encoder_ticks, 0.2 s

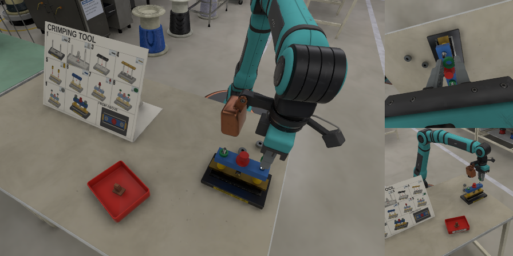R joints -19 13 79 0 88 107, 747 242 158, 1 0 -100, 100 5 1, 23. Base. Camera 1091 219 564, -61 -31 -73, -48 88 3
1826,2191,2941,2046,3053,3263,23,0,0,2048

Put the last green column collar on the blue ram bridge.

1822,2179,2969,2047,3040,3267,0,0,0,2048
